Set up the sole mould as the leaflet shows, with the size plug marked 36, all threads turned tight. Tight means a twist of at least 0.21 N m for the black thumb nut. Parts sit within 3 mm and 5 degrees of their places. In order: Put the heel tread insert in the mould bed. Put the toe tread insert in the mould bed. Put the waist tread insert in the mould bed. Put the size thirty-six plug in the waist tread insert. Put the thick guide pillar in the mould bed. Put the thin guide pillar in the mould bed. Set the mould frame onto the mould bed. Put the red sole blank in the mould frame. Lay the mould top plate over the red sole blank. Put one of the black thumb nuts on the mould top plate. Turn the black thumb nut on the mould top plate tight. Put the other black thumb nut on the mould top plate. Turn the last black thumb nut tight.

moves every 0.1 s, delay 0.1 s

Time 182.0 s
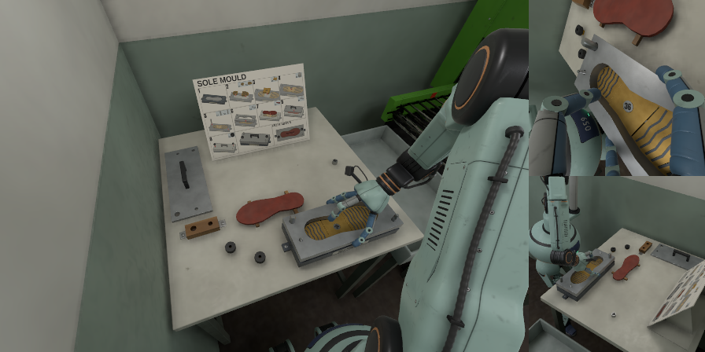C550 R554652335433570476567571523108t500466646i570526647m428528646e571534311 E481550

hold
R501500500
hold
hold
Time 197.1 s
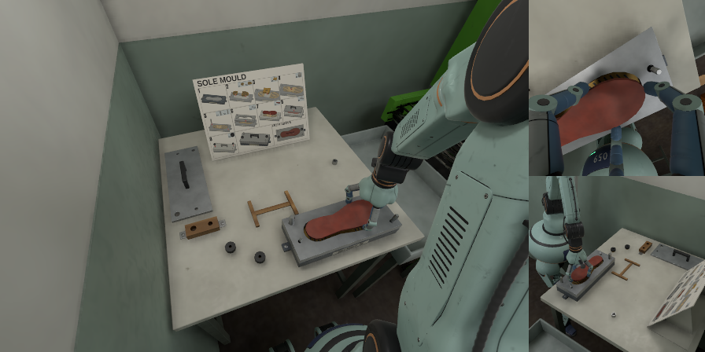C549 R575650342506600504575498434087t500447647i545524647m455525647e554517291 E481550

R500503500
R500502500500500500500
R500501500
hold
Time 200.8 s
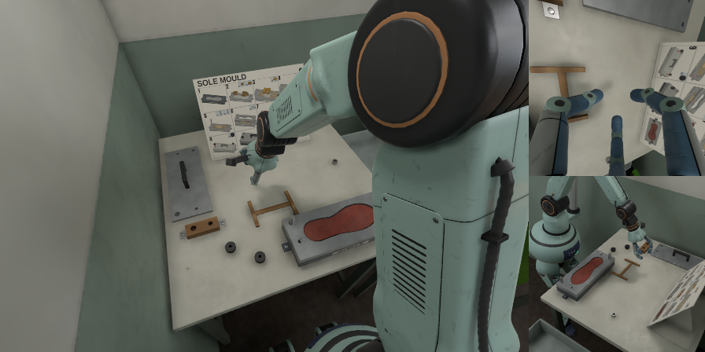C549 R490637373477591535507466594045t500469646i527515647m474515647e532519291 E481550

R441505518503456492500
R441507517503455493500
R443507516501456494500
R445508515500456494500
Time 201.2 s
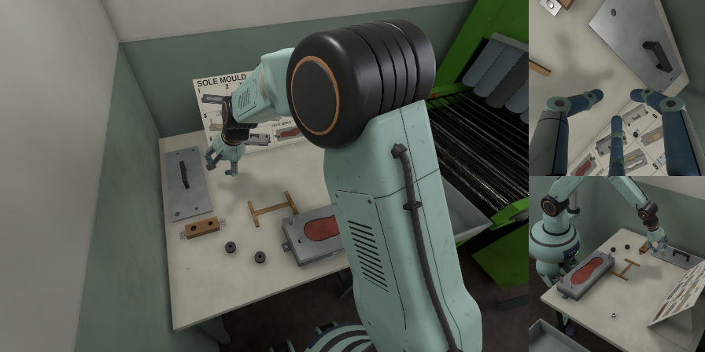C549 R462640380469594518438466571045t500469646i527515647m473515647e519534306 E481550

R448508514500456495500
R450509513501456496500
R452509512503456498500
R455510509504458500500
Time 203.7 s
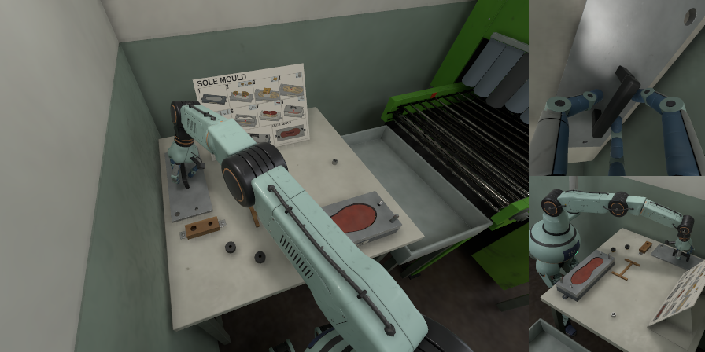C549 R427661386471595490410469469041t500472646i525514647m475514647e496586323 E481550

Rt500505500i495497500m504498500
Rt500505500i495497500m504498500
Rt500505500i495497500m504498500
Rt500505500i495497500m504497500
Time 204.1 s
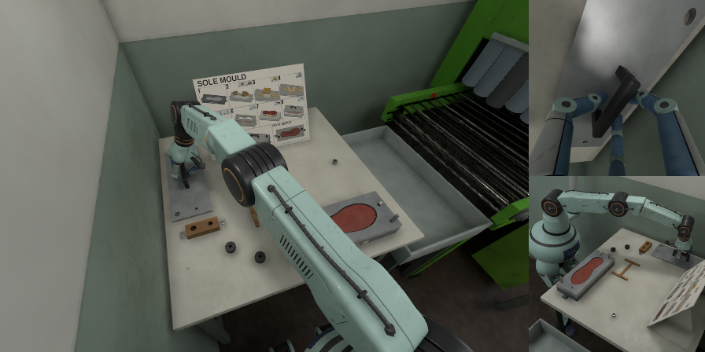C549 R427661386471595490410469469029t500478646i519511647m479512647e496586323 E481550

Rt500505500i495497500m504497500
Rt500505500i495497500m504497500
Rt500505500i495497500m505498500
Rt500499500i495497500m505498500
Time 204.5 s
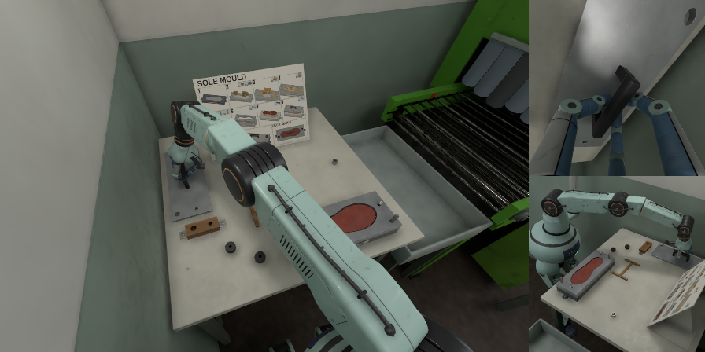C549 R427661386471595490410469469017t500483647i513507647m484509647e496586323 E481550

Rt500499500i495497500m505498500
Ri495497500m505497500
Ri494497500m505497500
Rm505497500
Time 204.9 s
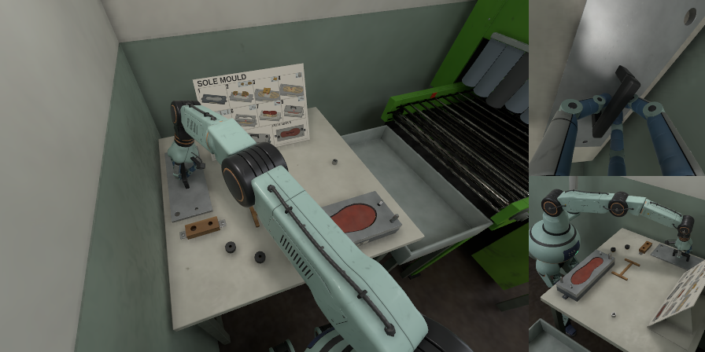C549 R427661386471595490410469469009t500482647i507504647m490506647e496586323 E481550

Ri497498499m505497499
Rt500502499m504498499
Rt500509496i488494492m510494493
Rt500520490i475487481m523487483
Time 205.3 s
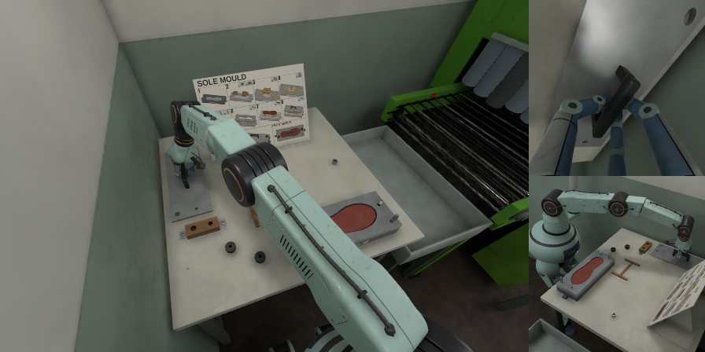C549 R427661386471595490410469469003t500484646i505502647m493503647e496586323 E481550

Rt500528483i466482467m532482469
Rt500527482i465482465m533483468
hold
Ri466483466
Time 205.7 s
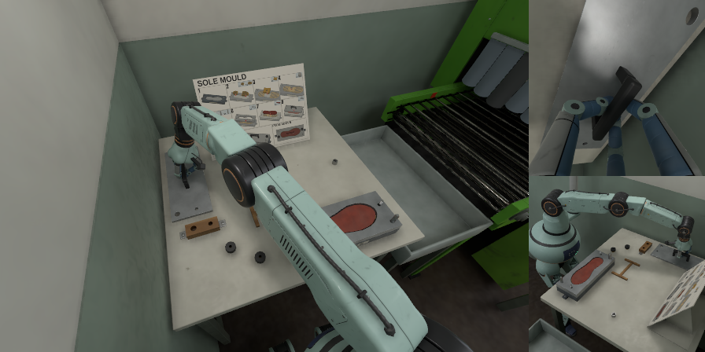C550 R427662386471595490410469469000t500489644i503499645m494500645e496586323 E481550

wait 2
R501495500
R501489500
R501482500
R501477499
R501478499
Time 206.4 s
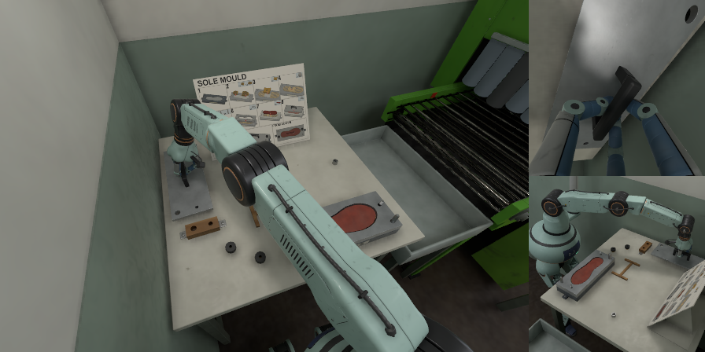C550 R427658386470595490410469469000t500488644i504499645m494500645e496584323 E481550

R501481499
hold
hold
hold
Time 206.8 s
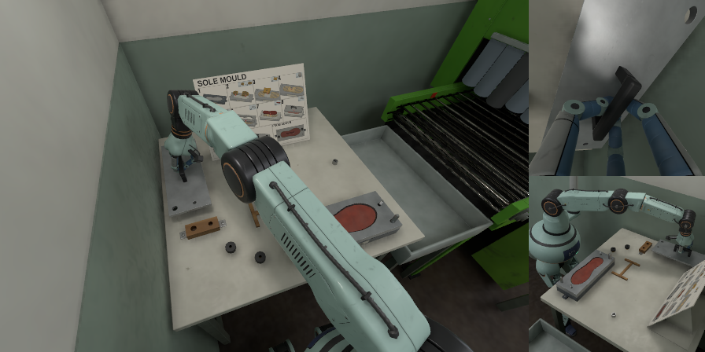C550 R427653386471595490410469469000t500488644i504499645m494500645e496582323 E481550

R501496500
hold
R502492498
R502485494500501499500
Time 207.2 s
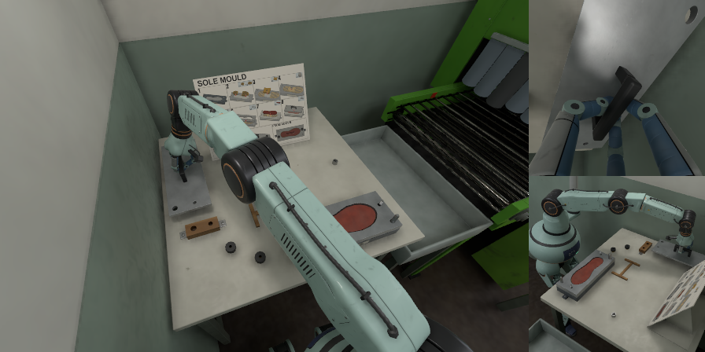C550 R427653386471595490410469469000t500488644i504499645m494500645e497581322 E481550

R505478487500504499500
R510474479499507499500
R519473472499509499500
R530476468499512499500
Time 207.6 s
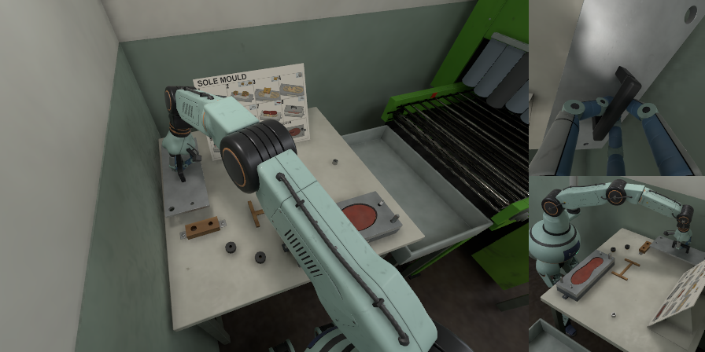C550 R429645380470595491408469476000t500489644i504499645m494500645e501560316 E481550

R540479469500514499500
R546481474500515500500m532484470
R550484479500516500500
R551486483500517500500
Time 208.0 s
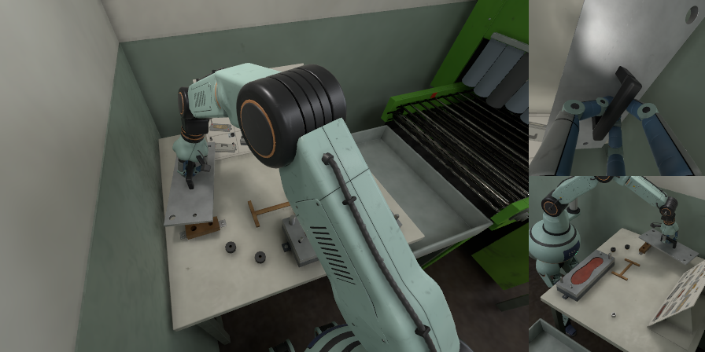C550 R446639368468595498405468496000t500489644i504499645m494500645e514536305 E481550

R551488485500517499500
R552489485500517499500
R553490485499517499500
R552490485499517499500
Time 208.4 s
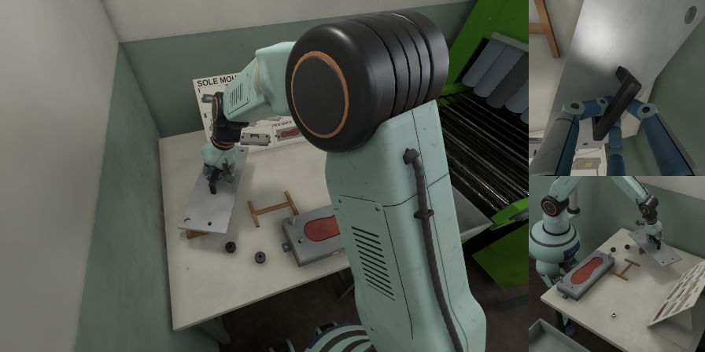C550 R468635361468595507408468521000t500488644i504499645m494500645e526523295 E481550

R551491486500516499500
R552491486500516499500
R552491487500517499500
R551492487500517499500
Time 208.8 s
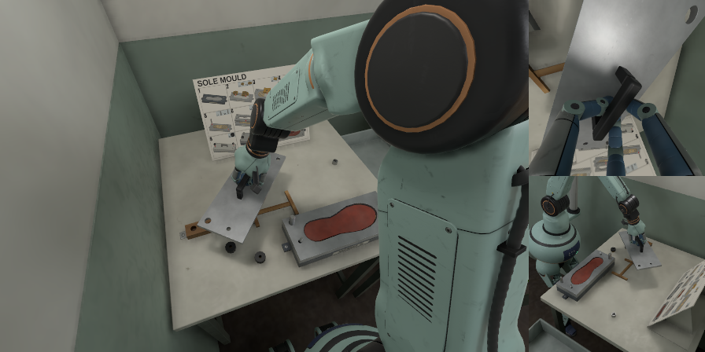C550 R491632356471595514416467543000t500489644i504499645m494500645e536515284 E481550

R551493487499517499500
R552493486499517499500
R551493486500517499500
R551494486500516499500
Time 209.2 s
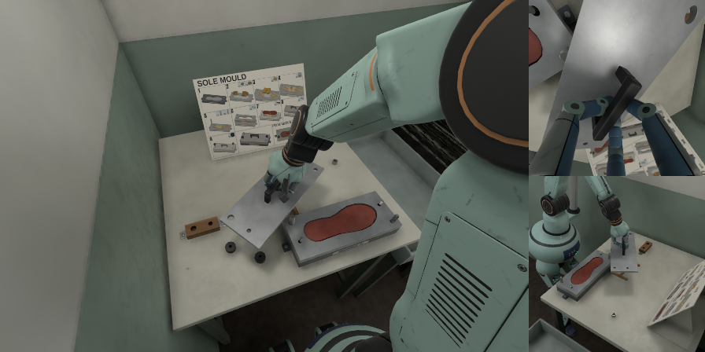C550 R513630350475594522430467563000t500489644i504499645m494500645e543510273 E481550

R552494486499517499500
R551495487499517499500
R551496487499517499500
R551498487499517499500
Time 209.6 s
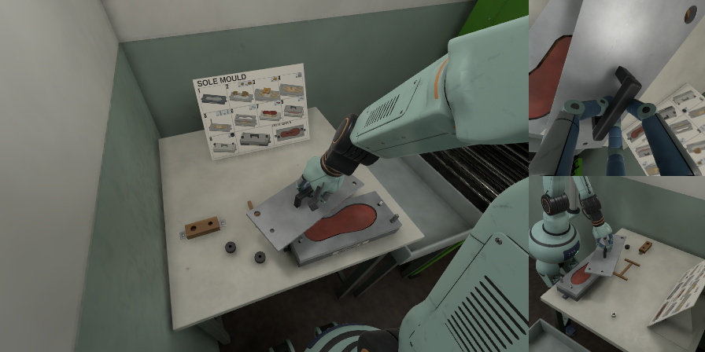C549 R532629345480594526445467577000t500489644i504499645m494500645e546508266 E481550

R548500488500516499500
R540503490500514499500
R530506492499511499500
R519508495499507498500
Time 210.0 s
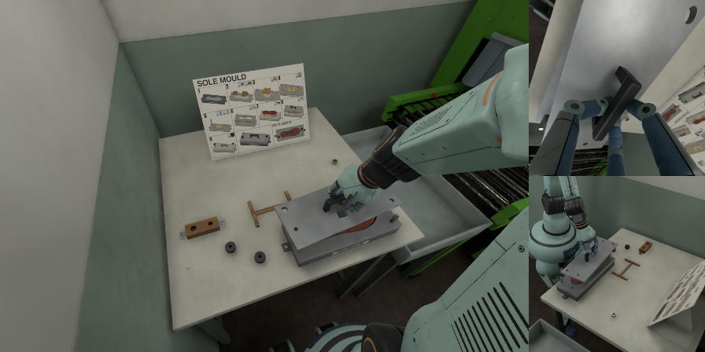C549 R554631339488594531467467588000t500489644i504499645m494500645e547508263 E481550

R510507498
R504502499500501499500
hold
hold
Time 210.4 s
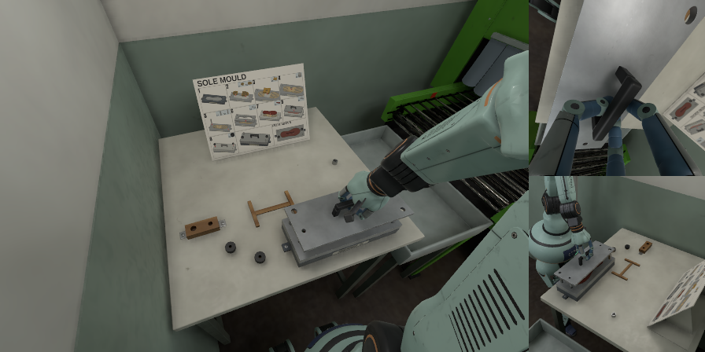C550 R558634338490594531471467590000t500489644i504499645m494500645e547508265 E481550

hold
R500498500499500500500
hold
hold
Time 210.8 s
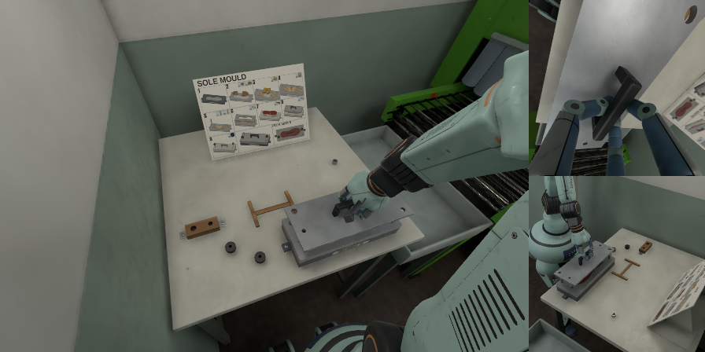C549 R558634339490595531471468590000t500489644i504499645m494500645e547508265 E481550

hold
R500501499
R500505500500500501500
R500507500
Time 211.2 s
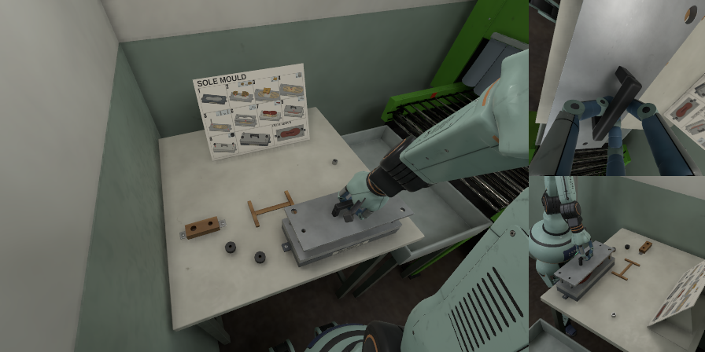C549 R558635339490595531471468590000t500489644i504499645m494500645e548508267 E481550

R501507499
R500506498
R500505498
R500505499
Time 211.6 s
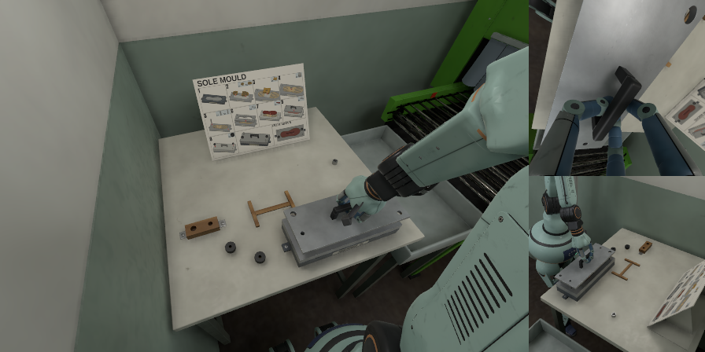C549 R558639339489594531471467590000t500489644i504499645m494500645e549509271 E481550

R501506499
R500507499
R500508499
R500509499
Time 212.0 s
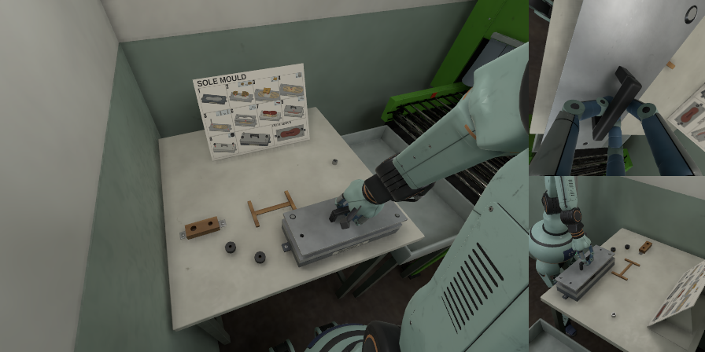C550 R557643339489595531471467590000t500489644i504499645m494500645e549510275 E481550

R500509499
R500508499
R501507498
R501504498
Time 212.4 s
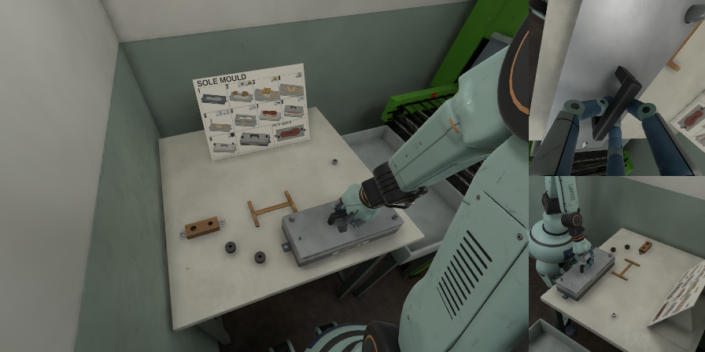C550 R557648339489595531471467590000t500489644i504499645m494500645e551512280 E481550

hold
Rt500524484
hold
R500502499i466483467m532485470
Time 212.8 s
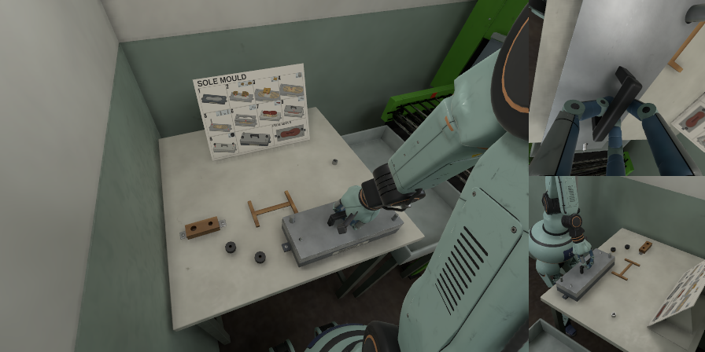C549 R558648339490595531471467590000t500489644i504499645m494500645e551512280 E481550

Rt500514491i477490480m522491482
Rt500495499i502504496m499504497
Rt500481503i521515501m481514502
Rt500480504i524517502m478516503
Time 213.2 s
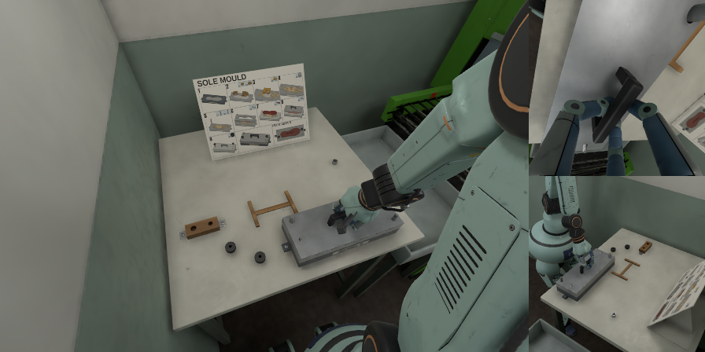C549 R558649339490595531471468590000t500489643i504500645m494501644e551512281 E481550

Rt500485503i520513503m482512503
Ri509506501
Rt500493501
hold
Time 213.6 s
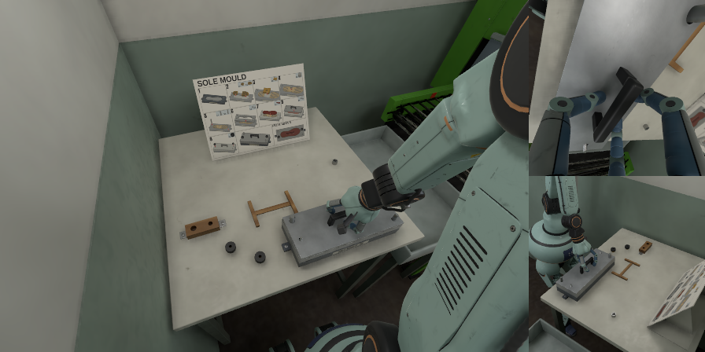C549 R558649339490595531471468590042t500473645i527515647m474515647e551512281 E481550

Rt500492502
hold
Rt500492502
R500501499t500491502
Rt500491503
R500500499t500490503
R500500499
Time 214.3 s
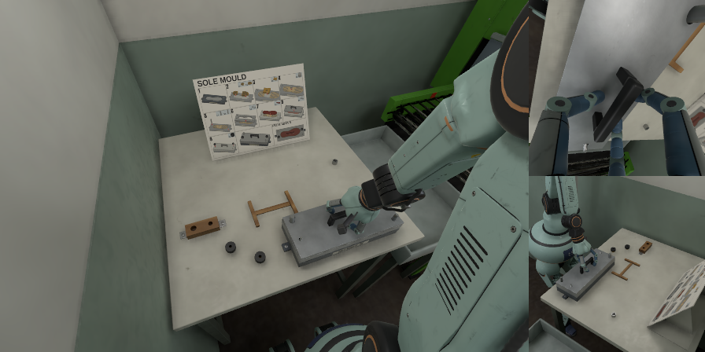C549 R558649339490595531471468590044t500472645i527516647m473516646e551512281 E481550

R500500498t500490503
R500500498
R500499498t500490502
R500494499
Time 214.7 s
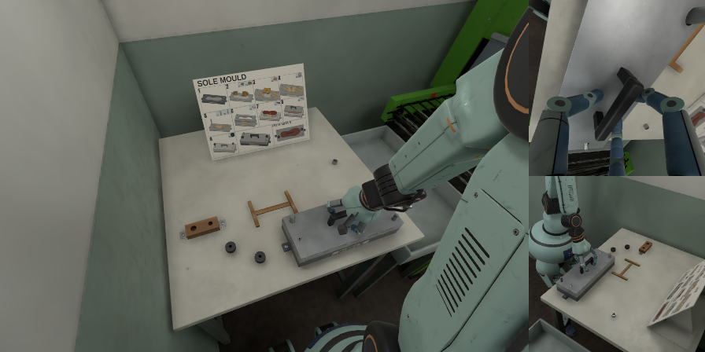C549 R558648338490595531471468590047t500468647i527516647m473516646e551512279 E481550

R500487499t500492502
R500479500501500500500t500501500
R500474500t500507499
R500477500t500507498
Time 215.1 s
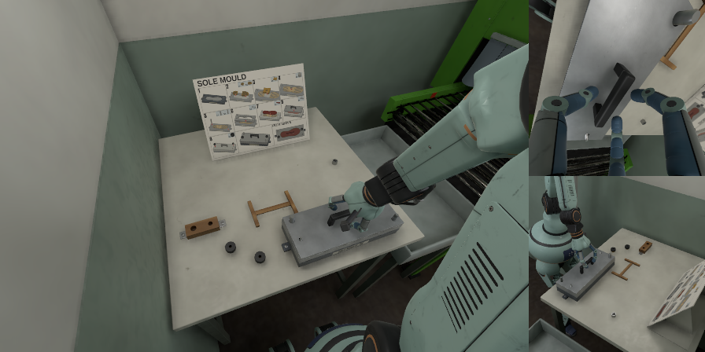C549 R558640338490594532471467590050t500464648i527516647m473516646e548509270 E481550

R500484500t500505499
R501491501
hold
R500500500
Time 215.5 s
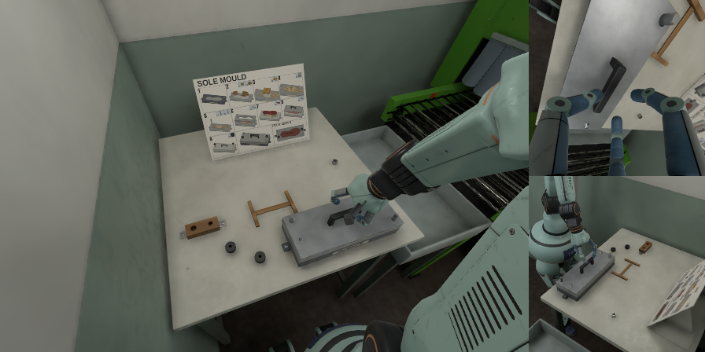C549 R558635338490594531471467590046t500469647i527516647m473516646e547508266 E481550

hold
R499499500500499500500t500501500i500499500
R496492500501495498500t500505498i495497498m505497498
R490485501502490496500t500502500i498499500m502499500
R480485501503480492500t500505498i494497498m506496498
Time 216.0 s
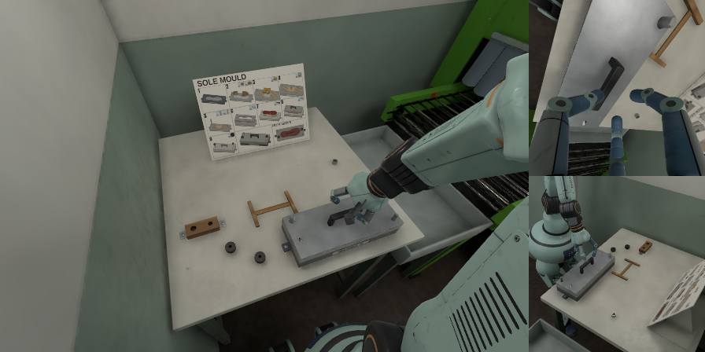C549 R556632338490594532463467587040t500472646i524514646m475514646e546507262 E481550

R471489502505470488500t500499501i501501501m499501501
R467495503507464487500m499500501
R466498502507462486500
R465500501506461486500
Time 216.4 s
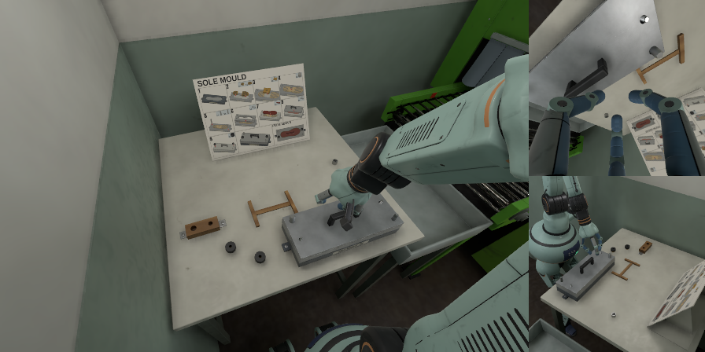C549 R543629339491593536420472553041t500471647i525515646m475514646e546507257 E481550

R465502500505461487500
R464505498504461488500
R465506495504461488500
R467508491503461489500
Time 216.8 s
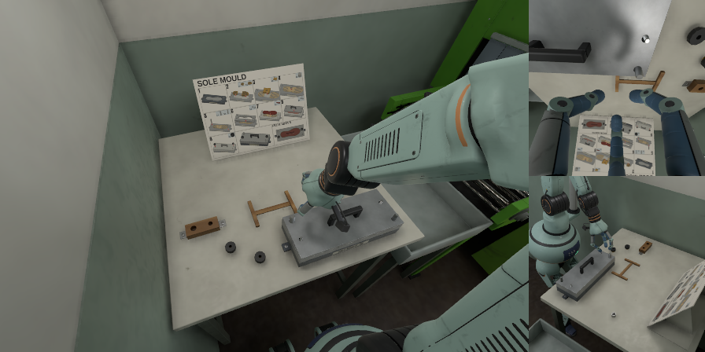C549 R528631338488593536401488498041t500471647i525515647m475514647e546507259 E481550

R467510487501460489500
R469512484500461489500
R469515482499460488500
R472517479497461489500
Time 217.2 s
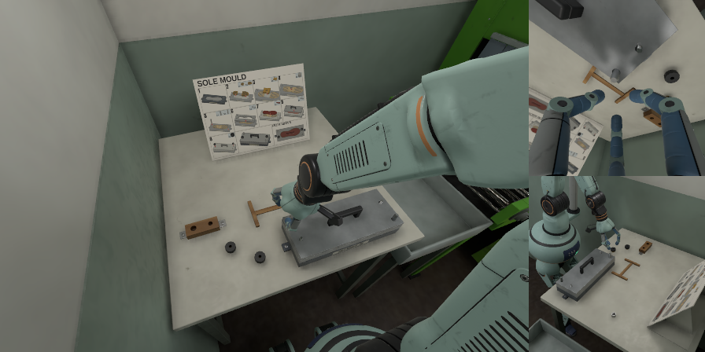C549 R514636332486595528419505442041t500471647i525515647m475514647e544508264 E481550

R473518476495460489500
R475519475494461489500
R477521475493462489500
R478522477492464489500
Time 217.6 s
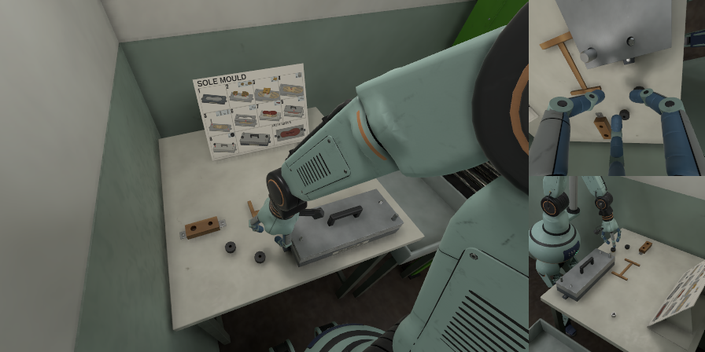C549 R503645321490599512467509406041t500471647i525515647m475514647e537511273 E481550

R480522478491467490500
R486520484493476493500
R492518491496486496500
R497511496498493498500
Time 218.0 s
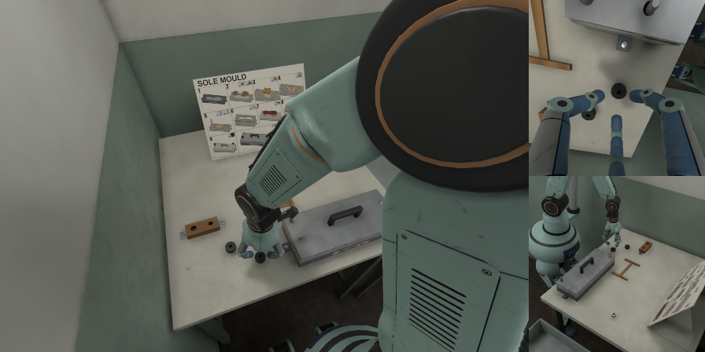C549 R497654313500600501505501400042t500471647i525515647m475514647e528515281 E481550

hold
hold
hold
hold
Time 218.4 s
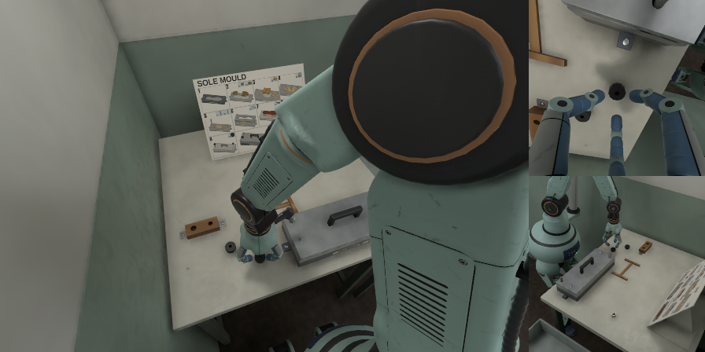C549 R497655313500600500507500400042t500471647i525515647m475514647e527516282 E481550

R500506500
R501513500
R501517500
R501518500
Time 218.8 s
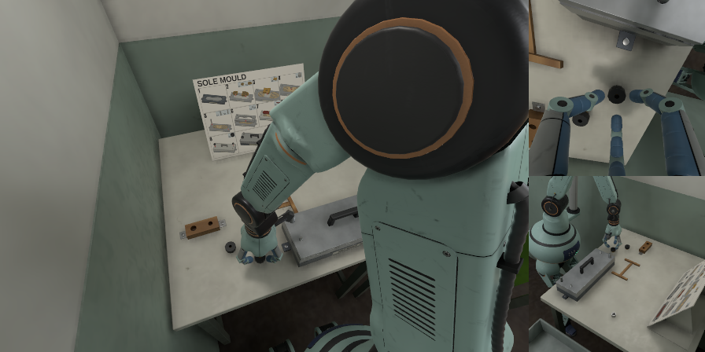C549 R498659313500600500507500400042t500471647i525515647m475514647e524518285 E481550

R500515500
R500511500
R500506500
hold
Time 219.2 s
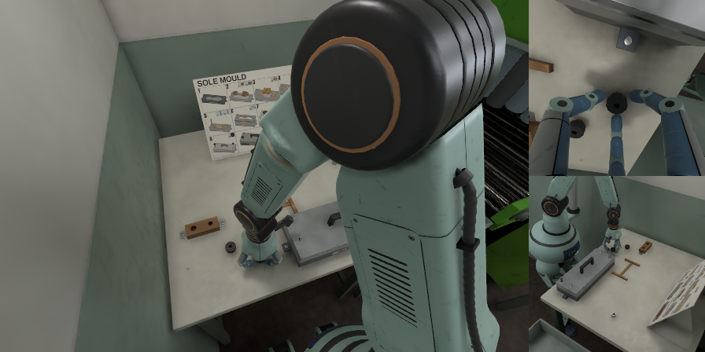C549 R498664313500600500507500400042t500471647i525515647m475514647e522521289 E481550

hold
hold
Rt500512500i490494500m511494500
hold
Rt500506500i493495500m507496500
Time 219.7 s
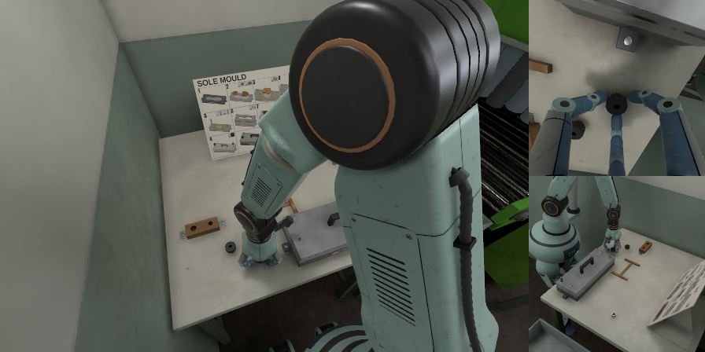C549 R498664313500600500507500400027t500480647i519511647m481511647e521521289 E481550

Rt500505498i493496497m507497497
Rt500510494i487492492m513493492
Rt500516492i480489488m520489488
hold
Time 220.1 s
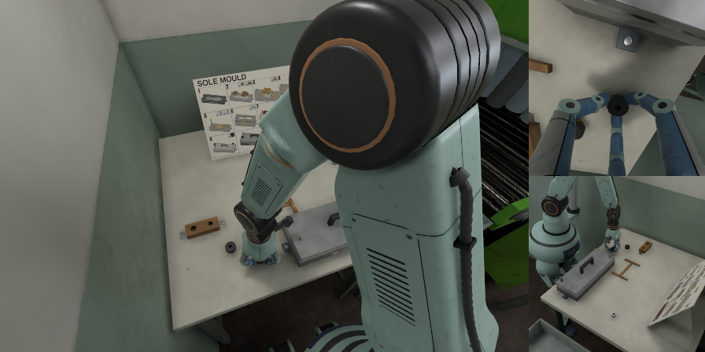C549 R498664313500600500507500400024t500481646i518510646m483510646e521521289 E481550

R500499500
R500494500t500515493i480489489
R500488500m520489489
R500484499t500516492i480488488m520489488
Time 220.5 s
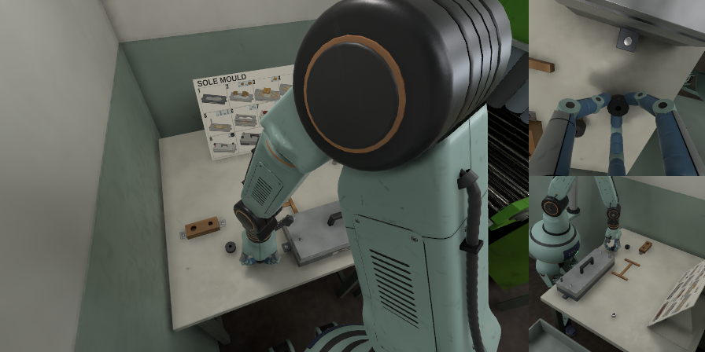C549 R498662313500600500507500400023t500481646i518511646m482509646e523519287 E481550

R500484499i479487488m521489488
R500490500
hold
hold
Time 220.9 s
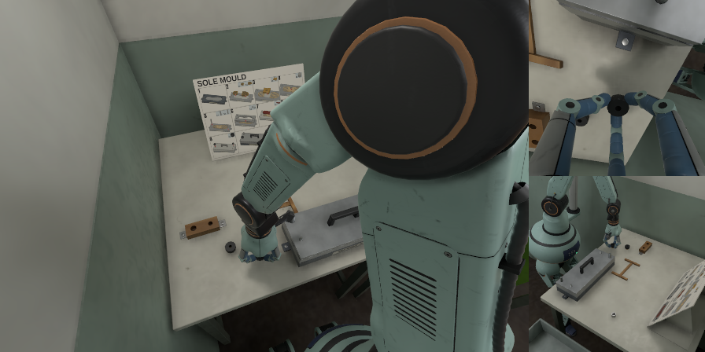C549 R498657313500600500507500400023t500481646i518511646m483509646e526517284 E481550

hold
R502491502502500502500
R505481505504500503500
R512472511509499506500
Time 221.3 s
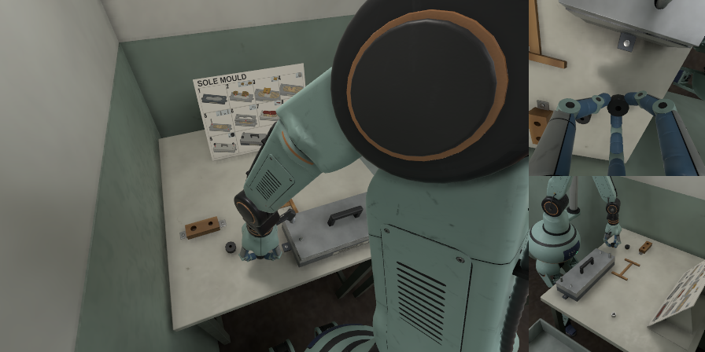C549 R499653314498600503507503400023t500481646i518511646m483509646e529515280 E481550

R519466517513499509500
R530462517511499506500
R538463513505499499500
R542472504495499493500
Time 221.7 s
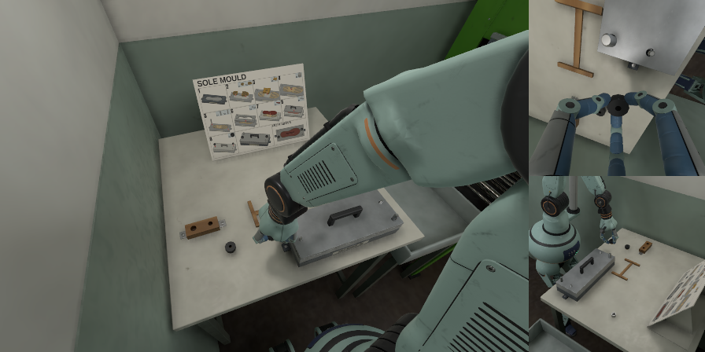C549 R510638321490598517508517402023t500481646i518511646m483509646e544508264 E481550

R540484498487499490500
R527500496487500492500
R514511498492500495500
R505510499
